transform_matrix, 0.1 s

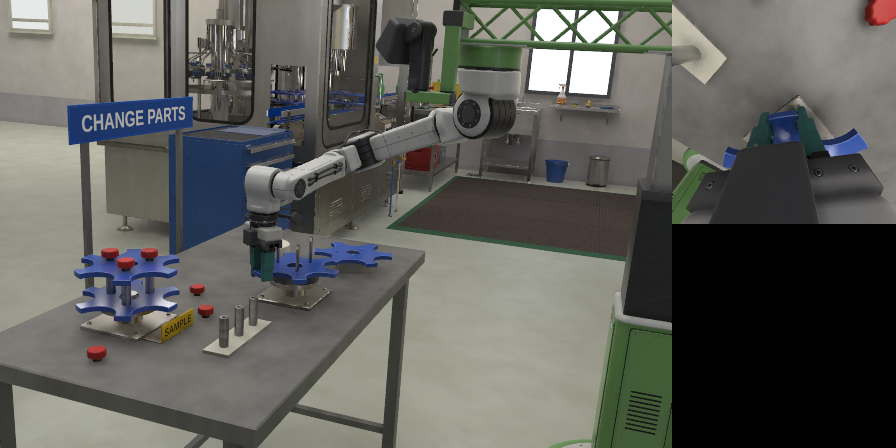R 796 181 79, 0 0 -100, 86 -50 0, 35. Base. Camera 101 1612 604, 33 -91 -24, -94 -35 5
matrix: 0.504 0.864 0.000 0.796 0.864 -0.504 0.004 0.181 0.003 -0.002 -1.000 0.079; gripper: 0.035
base: 0.000 0.000 0.000

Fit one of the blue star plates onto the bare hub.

matrix: 0.504 0.864 -0.004 0.795 0.864 -0.504 -0.004 0.181 -0.006 -0.001 -1.000 0.062; gripper: 0.001
